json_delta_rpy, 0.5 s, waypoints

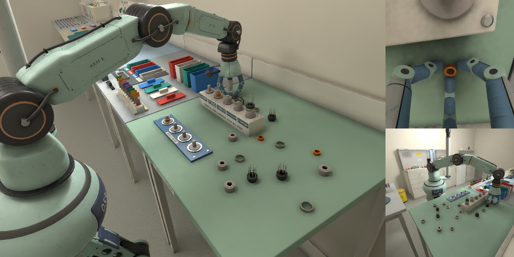R 573 365 15, 1 0 -100, 35 94 0, 28, tips 0 -21 147, 19 11 146, -19 11 146. Base. Camera 259 -559 497, 13 83 -54, 97 -22 -11

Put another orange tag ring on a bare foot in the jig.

{"arm": {"position": {"x": 0.1, "y": 0.0, "z": -1.4}, "grip": 0.10, "thumb": {"thumb_x": 0.0, "thumb_y": 8.7, "thumb_z": 0.0}, "index": {"index_x": -6.7, "index_y": -3.4, "index_z": 0.1}, "middle": {"middle_x": 5.6, "middle_y": -3.0, "middle_z": 0.1}}}
